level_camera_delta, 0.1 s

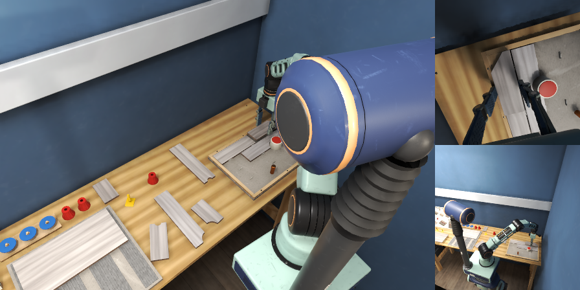R 244 923 1008, 0 100 0, 65 0 -76, 56. Base. Camera 975, 3 72 69, 100 -4 0

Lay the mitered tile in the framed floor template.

R500503500500500500490
